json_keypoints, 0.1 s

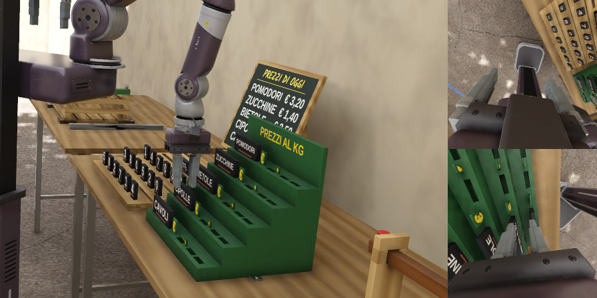R 75 -430 143, 0 -1 -100, -70 72 -1, 28. L 316 146 455, 0 0 -100, 0 -100 0, 94. Base. Camera -1201 -1001 545, 91 34 -22, 37 -92 9
{"right": {"points": [75.7, -429.0, 262.6, 91.9, -447.6, 142.7, 58.5, -413.4, 142.4]}, "left": {"points": [316.4, 145.5, 574.6, 316.5, 88.8, 454.5, 316.4, 202.8, 454.7]}, "base": [0.0, 0.0, 0.000]}

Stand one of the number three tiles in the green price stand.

{"right": {"points": [117.5, -392.6, 263.7, 134.5, -410.5, 143.9, 101.1, -376.4, 143.5]}, "left": {"points": [316.7, 145.6, 574.5, 316.7, 88.7, 454.5, 316.7, 202.7, 454.6]}, "base": [0.1, 0.1, 0.000]}
